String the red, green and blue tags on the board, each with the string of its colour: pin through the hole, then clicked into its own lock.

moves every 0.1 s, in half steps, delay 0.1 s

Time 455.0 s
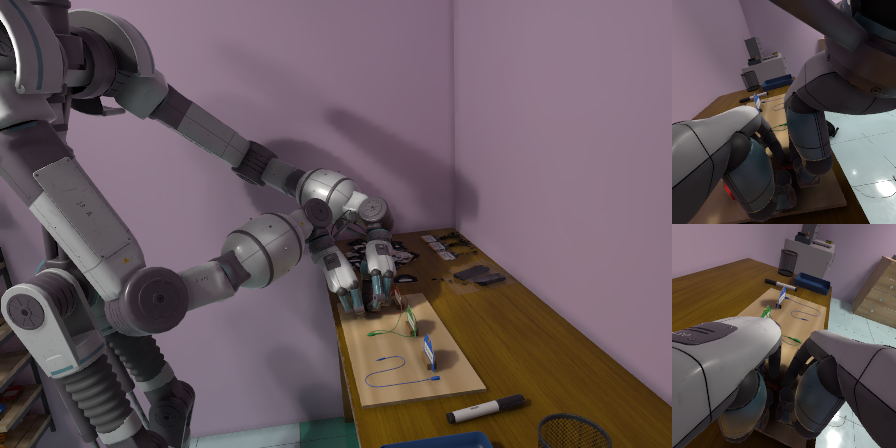C517 R503631500528595514514510402000t523548634i528567635m509556579e407587435 L508633500474594477471515595008t524463634i527424635m509446593e433554603

L504504498t498500501
L504504500
L505502502
L505502504
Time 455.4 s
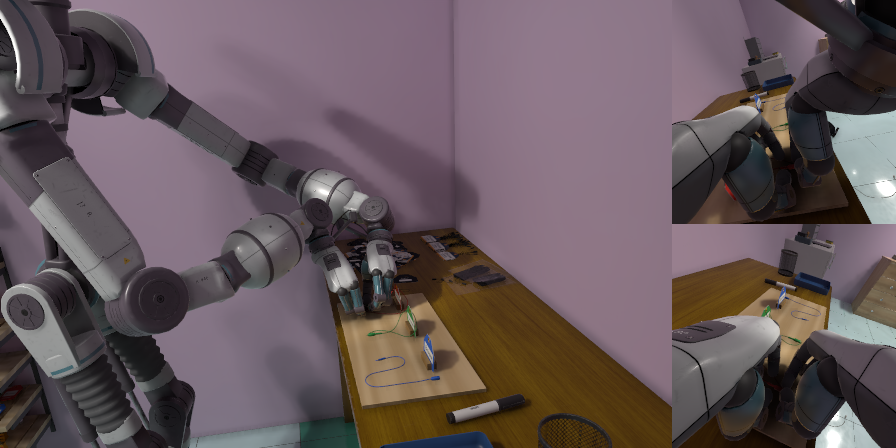C517 R503631500528595514514510402000t523548634i528567635m509556579e407587435 L509633500474594477472515595007t524462634i527424635m509446593e434554603

L503500505t498501500
hold
hold
hold
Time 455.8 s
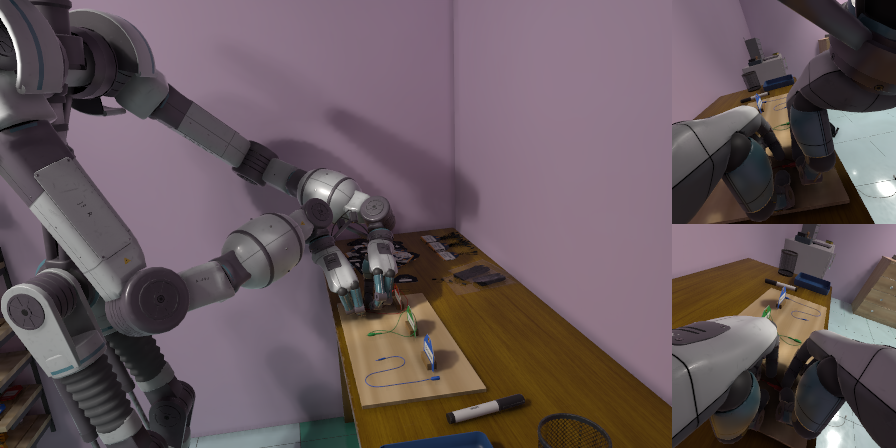C517 R503631500528595514514510402000t523548634i528567635m509556579e407587435 L509633501474594477472516595007t522462634i527424635m509446593e434554603

R500502500t500503498i500497498 L500500500t500501500
R500504500t500501499i500499499 L500496500t501501500
Rt500499500i500501500 L500492500t501500500
R498502501 L500488500t502499500
R498496501t500499500i500502500 L500484500t501498500
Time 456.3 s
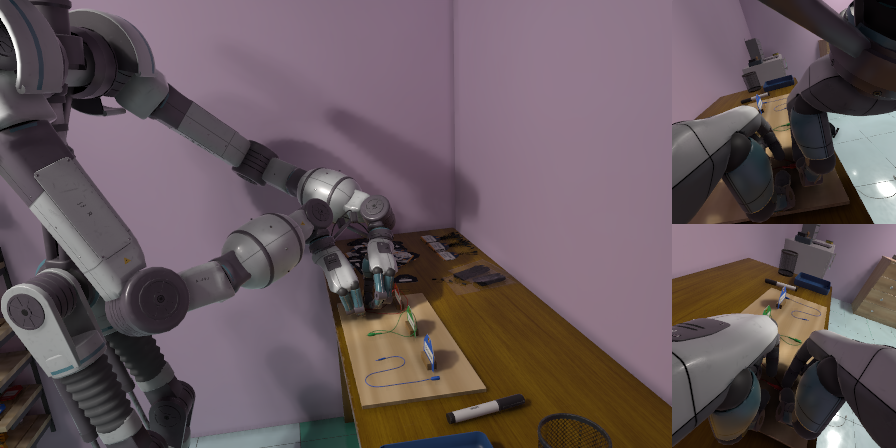C517 R503631500528595514514510402000t523548633i528567635m509556579e407587435 L510632501474594477472516595008t523463634i527424635m509446593e434554603

R497488499t500498500i500502500 L498478501t501497500
R493478499t500496500i499504500m500499505 L496476502
R488474499t501493500i499507500m500500507 L496476505
R484468500t501491500i499510500m500500507 L495476503
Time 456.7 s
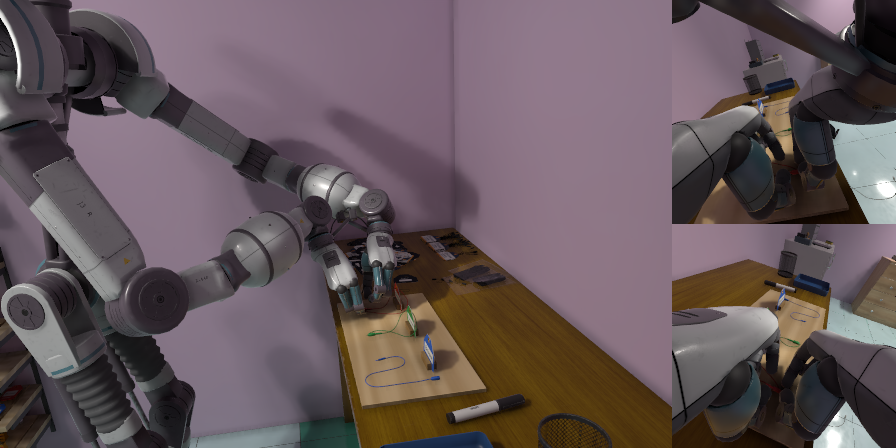C517 R502628500528595514514510402000t523545634i528570635m509556580e407587434 L509627501474594477472516595005t524460634i527424635m509446593e434552605

R481464499t501492500i499508500m500500507 L496478502
R484468500m500499506e502498492 L498484501
R488478499t500498500m500499505 L498490501
R495488498m500499503
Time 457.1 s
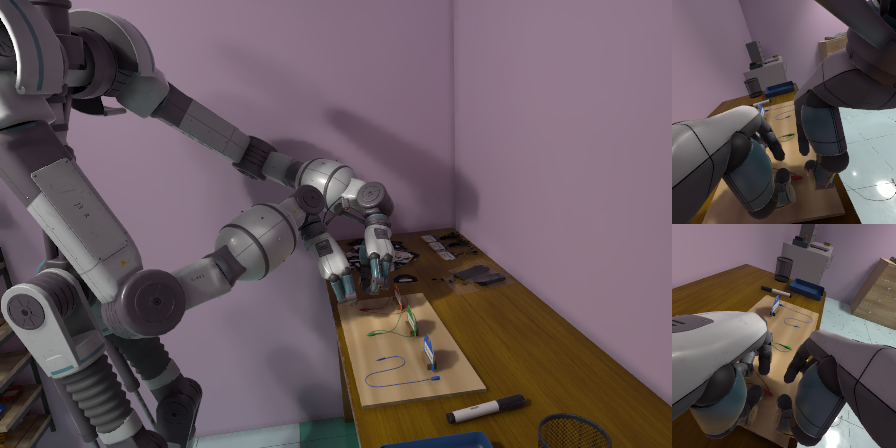C517 R498621500528595514514511402010t524536633i526580635m509555590e406587433 L508623502475594477472516595005t524460634i527424635m509446593e433551608

L501500502
Rm500500501
hold
hold
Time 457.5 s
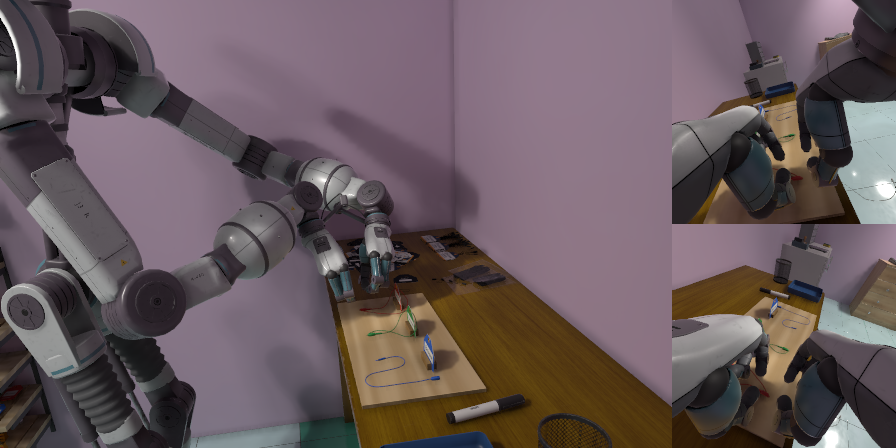C517 R498620500528595514514510402011t524536633i526580635m509554592e407587432 L508622502474594477472516595005t524460634i527424635m509446593e433550608

B501496500
B502489500
B503480500
B504474500
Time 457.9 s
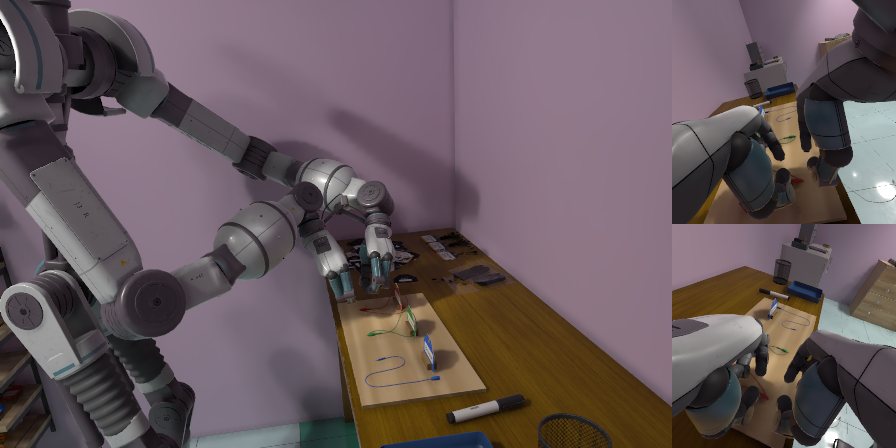C517 R498620498528595514514510402011t524536633i526580635m509554593e407587431 L509622500474594476472516595005t524460634i527424635m509446593e433550606

B505470500
B505468500
B505468500
B504471500
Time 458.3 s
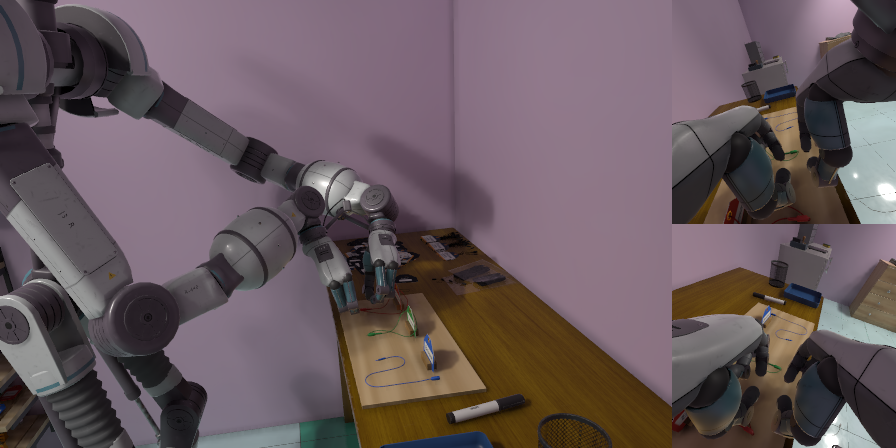C517 R499620484528595514514510402011t524536633i526580635m509554593e408587418 L510622486474594477472516595005t524460634i527424635m509446593e435550594

B504477500
B503484500
B501491500
hold
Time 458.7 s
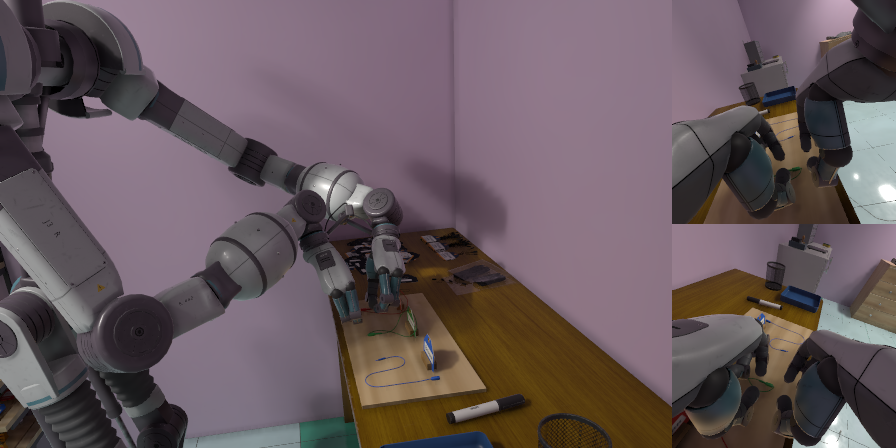C517 R500620474528595514514511402011t524536633i526580635m509554593e409587408 L511622476474594477472515595005t524460634i527424635m509446593e436550583

hold
hold
hold
hold
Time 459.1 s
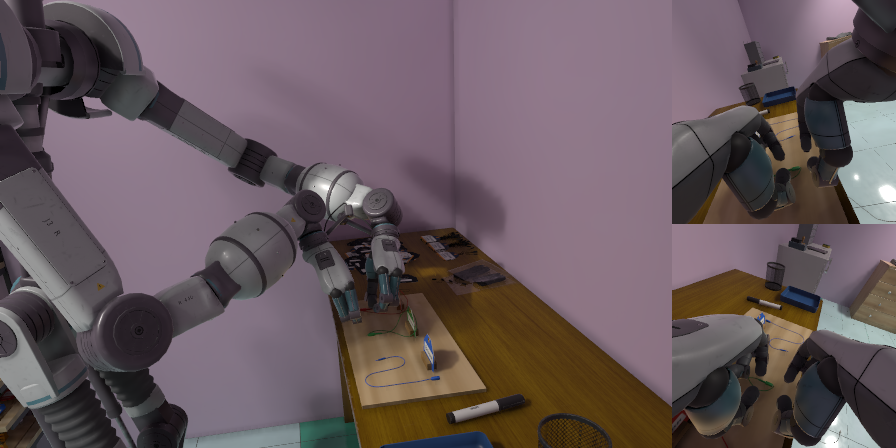C517 R500620475528595514514510402011t524536633i526580635m509554593e409587407 L511622477474594477472516595005t524460634i527424635m509446593e435550583

R502500478500496500500
R502502453497490499500
R503504426497482499500
R505506407497478499500e485490395
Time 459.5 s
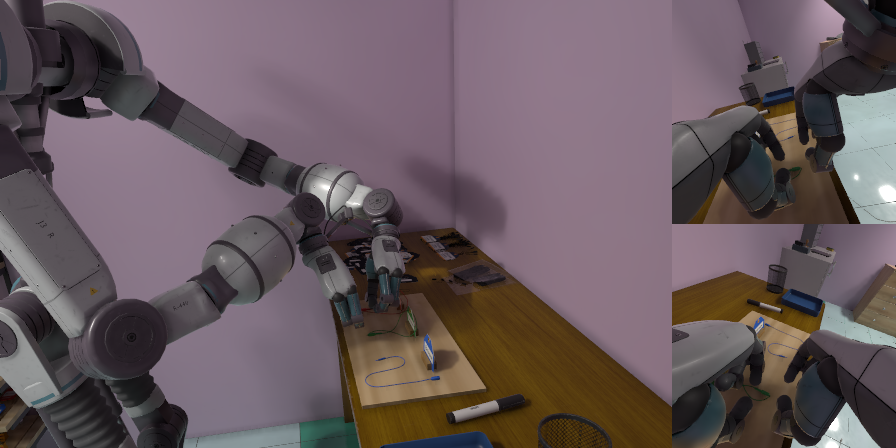C517 R500620470527595514517509402011t524536633i526580635m509554593e408587403 L511622477474594477472516595005t524460634i527424635m509446593e436550583

R508504396497476499500e485482383 L502500495
R510504395496476500500e482478385 L502500487
R508504396496476500500e475474389 L501500481
R507504399497476499500e471470391 L502500474
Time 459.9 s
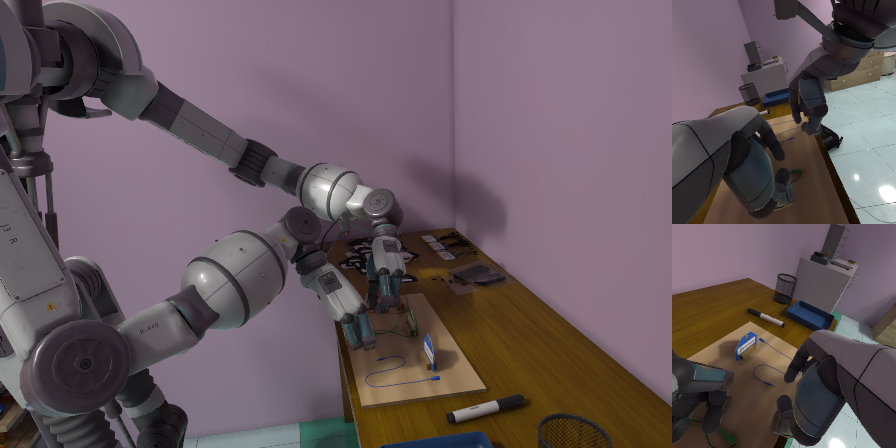C517 R502621449525596515534506406011t524536633i526580635m509554593e405584379 L511622475474594477472516595005t524460634i527424635m509446593e436551582

R515500404497474499500e476464395 L504500466
R519502413496472500500e483460405 L503504462
R523498440495468498500 L504502461
R522494470495464498500 L504502461
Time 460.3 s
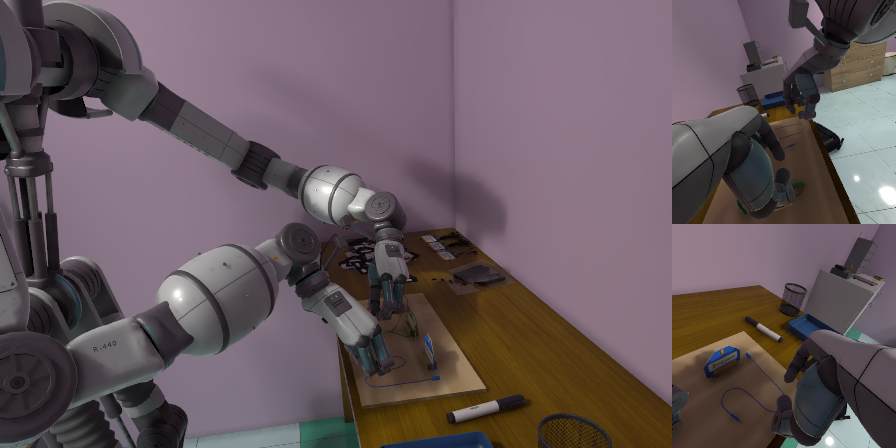C517 R506622427522596517554503416011t524536633i526580635m509554593e401576358 L512623468474594477472516595005t524460634i527424635m509446593e438552578

R519496490495462498500 L501506468501500502500
R521494493495464498500 L501506477
R524492494495464498500e513464461 L501504481504500503500
R528492497495462498500e516462462 L501504481
